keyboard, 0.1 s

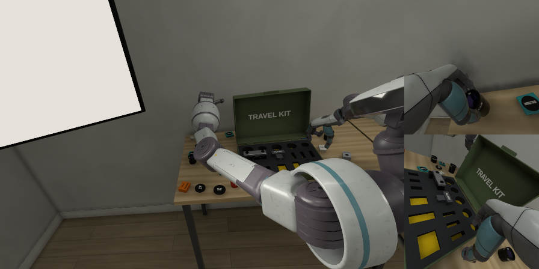R 501 679 947, 0 100 1, -59 -1 81, 45, tips 21 13 153, 21 103 155, 8 54 93. L -65 689 1299, 0 100 1, 37 1 -93, 52, tips 22 -20 153, 34 -92 155, 9 -93 155. Base. Camera 1601, -7 51 86, 99 14 0

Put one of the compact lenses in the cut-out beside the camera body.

R> d26 f1 s1 q5 x1 L> d2 r19 s8 e2 x15
